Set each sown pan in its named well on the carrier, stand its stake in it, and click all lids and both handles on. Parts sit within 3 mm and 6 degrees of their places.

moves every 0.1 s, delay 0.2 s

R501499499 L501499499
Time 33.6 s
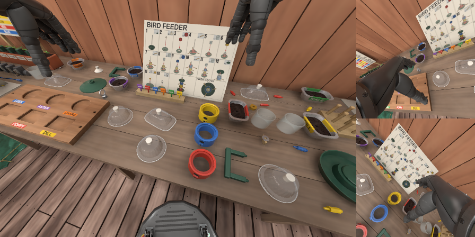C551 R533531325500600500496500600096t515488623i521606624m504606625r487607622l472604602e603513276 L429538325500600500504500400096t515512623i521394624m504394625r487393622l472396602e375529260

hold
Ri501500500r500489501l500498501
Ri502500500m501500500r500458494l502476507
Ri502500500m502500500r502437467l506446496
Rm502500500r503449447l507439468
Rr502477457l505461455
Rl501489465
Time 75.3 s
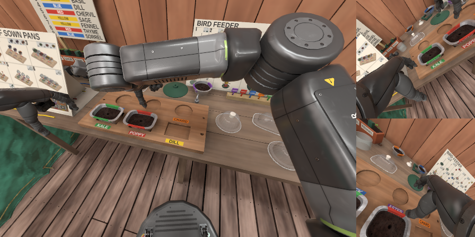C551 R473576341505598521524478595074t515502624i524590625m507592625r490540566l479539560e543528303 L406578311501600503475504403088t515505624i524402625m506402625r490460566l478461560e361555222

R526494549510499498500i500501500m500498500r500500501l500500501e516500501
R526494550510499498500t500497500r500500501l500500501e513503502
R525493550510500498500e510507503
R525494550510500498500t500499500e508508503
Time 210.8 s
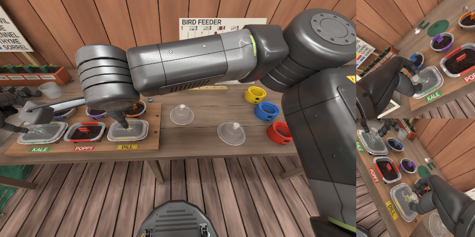C551 R456578309498600502445497584030t515524624i524569625m506569625r490540566l479539559e550527303 L385579306500600502502502400031t515477624i524432625m506431625r490459560l479460554e362557212

Lt500497500
L502498499r500500502
Lr500500502l500500502
Lr500500502
Lr500500502
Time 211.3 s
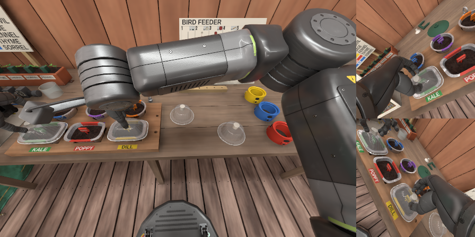C551 R456578309498600502445497584030t515524624i524569625m506569625r490540566l479539559e550527303 L386578306500600502502502400031t515476624i524431625m506430625r490459563l478460557e362557212

R502497499 L501496499l501500501
R502485499 L501485499r500501501
R506473499t500499500i500501500m500501500 L505473500500501500500t500501500i500499500m500499500
R524470500500502500500 L522471505500504500500
R544477501500504500500m500501500 L541477510500507500500
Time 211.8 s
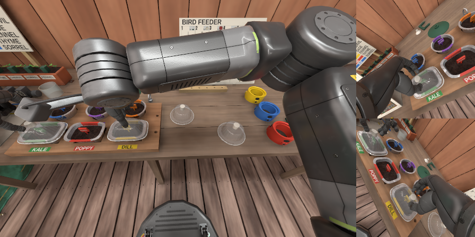C551 R457575309498600502445497584030t515524624i524569625m506569625r490540566l479539559e550526303 L386575306500600502502502400030t515476624i524431625m506430625r490460566l479460559e362557212

R559488502500505500500e553495495 L556488513500509500500
R563497502499505500500e554501493 L560496514500510500500
R563501501499504499500e557504489 L560501514499511500500e504489540
R562503501499504499500e557508487 L559503514499511500500e506487542
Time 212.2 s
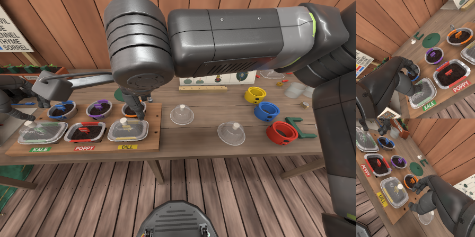C551 R473568310498600502449497586032t515523624i524570625m506570625r490540566l479539559e563523301 L401568311500600502493502400032t515477624i524430625m506429625r490460566l479460559e361554224

R563502502500505499500e558509482 L559502515500511500500e509485543
R563503501500505500500e558513478 L560504514500511500500e512487545
R563504501500505500500e557516474 L560504514500511500500e515487547
R563503502500505499500e556517469 L560503514500510500500
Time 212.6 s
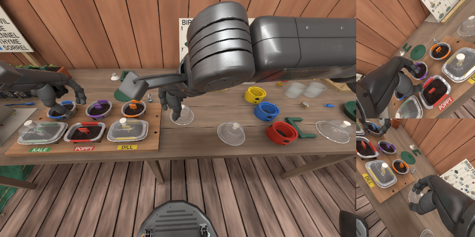C551 R497569311498600502455498589032t515523624i524570625m506570625r490540566l479539559e586525296 L424569316500600501478501402032t515477624i524430625m506429625r490460566l479460559e363549240

R563503502499505499500e552518464 L559503514501510500500
R562503501499505499500 L559503512501511500500
R562503501500505500500 L560503510500511500500
R563503501500505500500 L561503508500511500500
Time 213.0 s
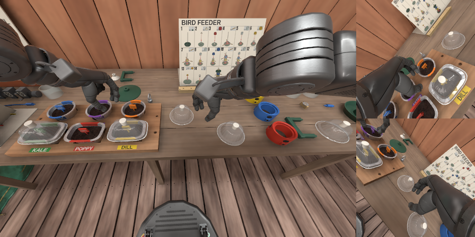C551 R524571312499600501462498592032t515523624i524570625m506570625r490540566l479539559e612534280 L449571323500600501463501407032t515477624i524430625m506429625r490460566l479460559e373543263

R563503502500505499500 L561503505500510499500
R562503502500504499500 L561503501500511499500e538492538
R562503502500505499500 L560503497500511499500e540492535
R562503501500505500500 L559504494501511500500e542492532
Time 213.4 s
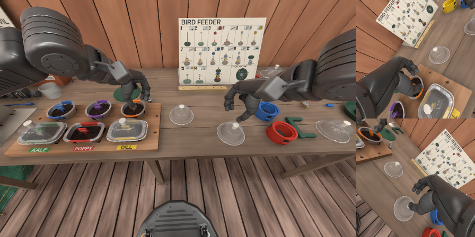C551 R548572312499600502468498595032t515523624i524570625m506570625r490540566l479539559e628544260 L473573325500600500450500413032t515477624i524430625m506429625r490460566l479460559e386540280

R562502501499505500500 L559503492501510500500e543495530
R562502502500505499500 L560503490500511500500e546496528
R561503502500505499500 L559503489500511499500e546496524
R561503501500505499500 L559504489500511499500
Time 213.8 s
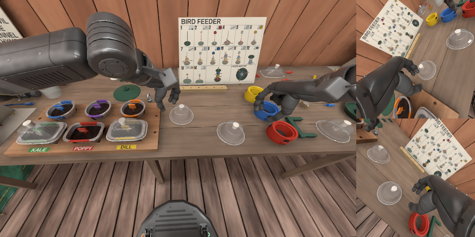C551 R569573313498600501473498596032t515523624i524570625m506570625r490540566l479539559e633551244 L493574323499600501440500420032t515477624i524430625m506429625r490460566l479460559e398538289

R560502501500505499500 L558503489500510499500
R561502502500505499500 L559504489500510500500
R561503502500505500500 L559503489500510500500
R562503501500505500500e499509482 L559503489500511500500e554500509
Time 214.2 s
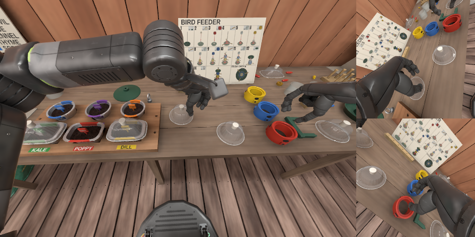C551 R593575314499600501479499598032t515523624i524570625m506570625r490540566l479539559e635556229 L516576319500600500429500430032t515477624i524430625m506429625r490460566l479460559e417537298

R561502501500505499500 L557504489500511499500e552500505
R560502501500505499500 L553506490501510499500e549501502
R560502502500505499500 L542507492501508499500e540498499
R561503501500505499500 L530508494500505499500e529494497
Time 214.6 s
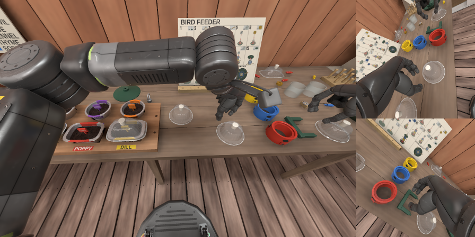C551 R617577315499600501486499599032t515523624i524570625m506570625r490540566l479539559e635559221 L539578315499600500419499441032t515477624i524430625m506429625r490460566l479460559e438537302

R560503502500505499500 L515505497500503499500
R556504501500504499500
R544506501500503499500
R531507501500503499500
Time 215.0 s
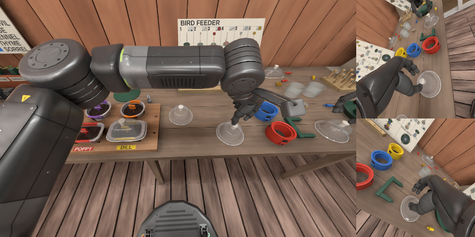C551 R640579316499600500492499600032t515523624i524570625m506570625r490540566l479539559e634559221 L550581314500600500415500447032t515477624i524430625m506429625r490460566l479460559e449536301

R516505500
hold
hold
hold
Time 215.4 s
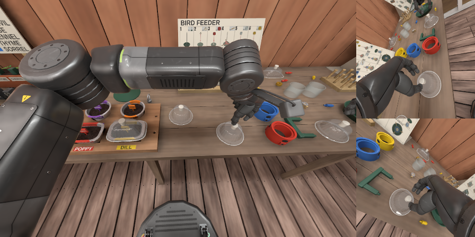C551 R652582317499600500495500600032t515523624i524570625m506570625r490540566l479539559e635558222 L549581314500600500415500447032t515477624i524430625m506429625r490460566l479460559e449536301

R499498499
hold
R498498500 L498499499
R497498500
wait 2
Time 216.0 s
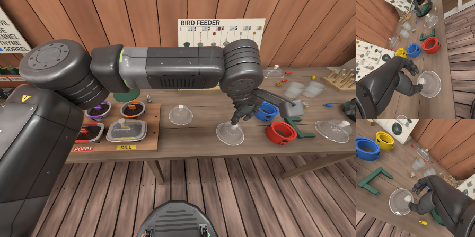C551 R652581317500600500495500600032t515523624i524570625m506570625r490540566l479539559e635558223 L549581314500600500415500447032t515477624i524430625m506429625r490460566l479460559e449536301

hold
R498508498 L498509499
R497518497t500503500i500498500m500498500e500505494 L497519500t500497500i500502500m500503500
R497524497t500506499m500497499e500505493 L497525500t500496499i500501500m500502499
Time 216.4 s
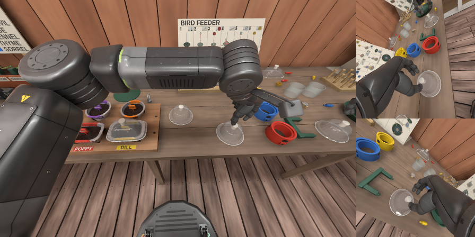C551 R651581317500600500495500600032t515523624i524570625m506570625r490540566l479539559e635558223 L549581314500600500415500447032t515477624i524430625m506429625r490460566l479460559e449536301

R498522498t500502500m500498500e500504494 L498522500t501489498i499504499m500505498r500499498l500500499
R498512499t500506498i499497499m500497499e501502497 L499513499t500498500i500501500m500501500r500499500l500501500
Rt500499500i500499500m500500501 Lt501493499i500503500m500504500r500500499l500500499
R499499499 Lt499505501i501499501m500499501r500500501l500500501
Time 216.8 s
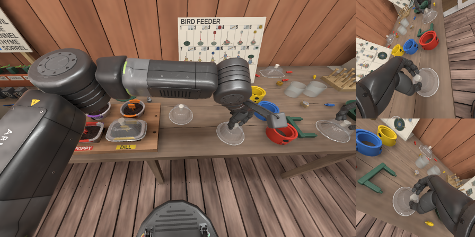C551 R651590316500600500495500600026t515527624i524568625m506568625r490540566l479539559e634559219 L549590314500600500415500447022t515470623i523433625m506433624r490460565l479460559e448540302

Rt500499501i500499500m500499500 Lt500501501i500501501m500501501
Rt500503501i500496500m500495500 Lt499499501i500504500m500504500
Li500505500m500505500
Rt500505500i500496500m500495500 Lt500495500i500506500m500505500
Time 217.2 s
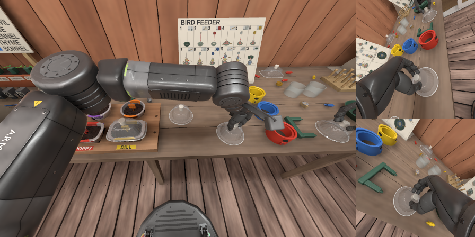C551 R651590316500600500495500600025t515527624i524567625m506566625r490540566l479539559e635560219 L549590314500600500415500447023t515471624i524433626m506434626r490459566l479461559e448541303

Rt500505500i500496500m500499500 Lt500495500i500505500m501500500
Rt500506500i500496501 Lt500495500i500500499m500499500
Rt500506500i500496501m500501500 Lt500499499i500502499m500501499
Rt500506500i500494500 Lt501492497i499506498m499506498r500500499l500500499
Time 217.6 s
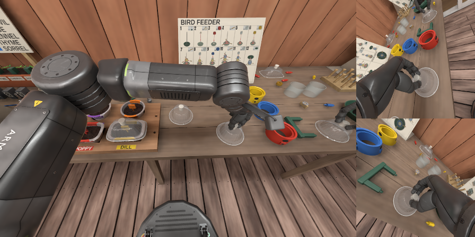C551 R651590316500600500495500600016t515531625i524561625m506563626r490540566l479539559e634560220 L549590314500600500415500447014t515467625i524439626m507438625r490459566l479461560e448541302

Rt500503499i500497499m500499499 Lt502485494i498511497m499509496r500500497l500500497
Rt500510496i499494497m500495498r500500499l500500499 Lt502479492i498512496m499511496l501500497
Rt501518493i498491496m500491497r500500497l501500497 Lm500509497r500500497
Rt502523491i498489496m500489496 Lr500500497l501499498
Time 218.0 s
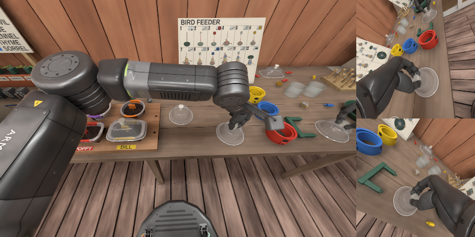C551 R651590316500600500495500600013t515534625i524559626m506563625r490540566l479539559e635560220 L549590314500600500415500447011t515466624i524440625m506440624r490459564l478461558e448541302

Ri498489496r500500497l501501497 Ll500500498
Rr500500497l501500497 Lm500508496r500500497l500500498
Rl500500498 Lr500500497l500500498
Rm499490496r500500497l500500498
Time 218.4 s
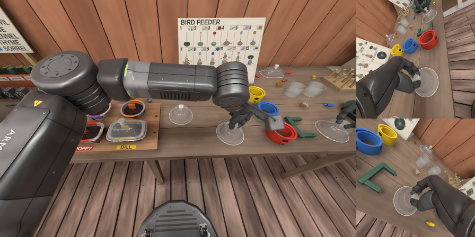C551 R651590316500600500495500600009t515536624i524557625m507562625r491540562l479539556e635560220 L549590314500600500415500447010t515465624i524440625m506441625r490459561l479460555e448541302

Lr499499498l500499498
Rr499501497l500501498
R499492499 L499492499
R499478499 L499479499r500499499l500499499
R497461499r500501499l500501499 L498462499501499500500e502479495
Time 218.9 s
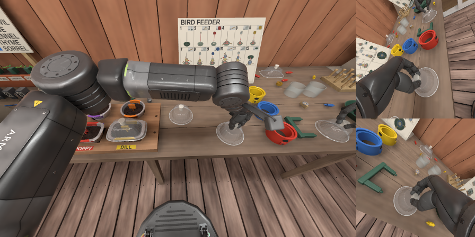C551 R651590316500600500495500600009t515536624i524557625m506562625r490540558l479540553e635560220 L549590314500600500415500447010t515465624i524440625m506440625r490459558l479459552e448541302

R494448500 L495450500e501466491
R482449501500499500500 L483450504500497500500t502481493r500499499l500500499e490467491
R463460503500498500500r500501499l500501499 L466461510500493500500e473476493
R447476504500497500500 L450476515500490500500
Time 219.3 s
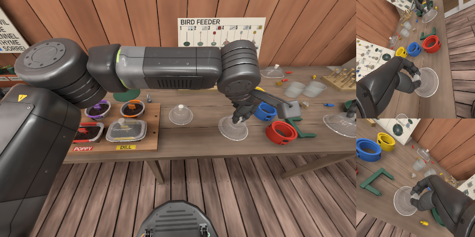C551 R649576316500600501495499600009t515536624i524557625m506562625r490541557l478541552e635558224 L548576314500600501416500446010t515465624i524440625m506440625r490458557l478458552e446530300

R439488505500496500500 L443488517500489500500
R437496505500496500500 L441495518499489500500
R437499505500496500500 L441498517499489501500e454501492
R437499505500497500500 L441499517500488501500e454499488
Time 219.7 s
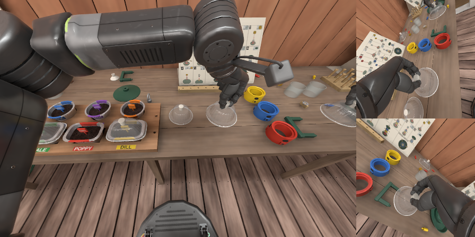C551 R633567318500600501492499600009t515536624i524557625m506562625r490542556l478542551e635557226 L532568319500600501422501437010t515465624i524440625m506440625r490457556l478458551e434527298

R437498504500497501500 L441499517500488500500
R437498504500497501500 L441499518500488500500
R438499505500496501500 L442499518500489500500
R438499505500496500500 L442499518500489501500e462504482
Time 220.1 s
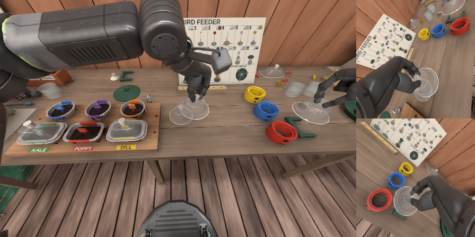C551 R606567320500600501487499599008t515536624i524557625m506562625r490542556l478542551e635554233 L507568327500600500435500424010t515465624i524440625m506440625r490457556l478458551e411529293

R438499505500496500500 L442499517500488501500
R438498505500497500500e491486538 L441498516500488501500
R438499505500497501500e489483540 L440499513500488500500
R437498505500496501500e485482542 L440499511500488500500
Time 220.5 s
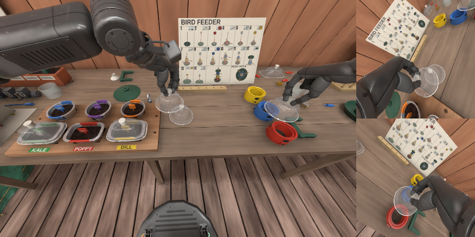C551 R585567323500600501483500598008t515536624i524557625m506562625r490542556l478542551e634551242 L488568334500600500446500416010t515465624i524440625m506440625r490457556l478458551e400531287

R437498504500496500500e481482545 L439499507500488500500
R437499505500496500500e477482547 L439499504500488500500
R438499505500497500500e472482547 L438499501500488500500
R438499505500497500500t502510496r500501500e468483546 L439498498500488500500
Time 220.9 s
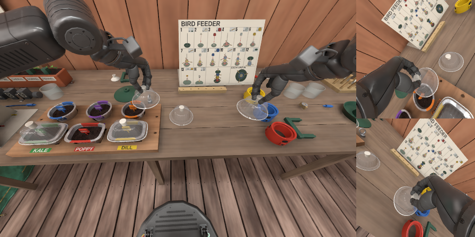C551 R559568326500600500478500597000t516545621i523552624m506556623r490542556l478542551e626544263 L462568339500600500462500408010t515465624i524440625m506440625r490457556l478458551e383535275

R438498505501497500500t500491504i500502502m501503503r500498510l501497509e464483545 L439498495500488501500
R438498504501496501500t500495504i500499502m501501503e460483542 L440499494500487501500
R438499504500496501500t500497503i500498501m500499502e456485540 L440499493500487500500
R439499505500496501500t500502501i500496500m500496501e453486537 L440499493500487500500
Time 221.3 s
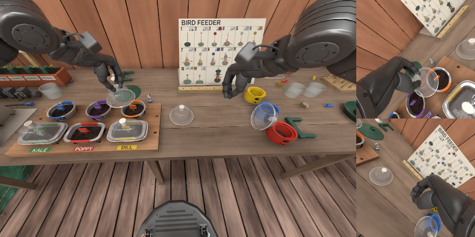C551 R535568328500600500473500596000t515543623i523554625m506556624r490541561l479540555e612536280 L438568338500600500477500403010t515465624i524440625m506440625r490457556l478458551e373539262

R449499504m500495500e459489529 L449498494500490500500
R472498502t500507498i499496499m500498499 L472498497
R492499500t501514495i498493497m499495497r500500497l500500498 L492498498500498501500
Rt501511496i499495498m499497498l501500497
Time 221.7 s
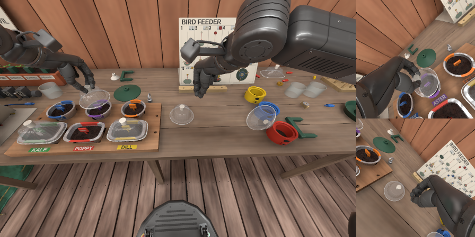C551 R515567329500600500469500595000t515542625i524552626m506553626r490540566l479539560e600532290 L419568336501600500492500400010t515465624i524440625m506440625r490457556l478458551e368542253

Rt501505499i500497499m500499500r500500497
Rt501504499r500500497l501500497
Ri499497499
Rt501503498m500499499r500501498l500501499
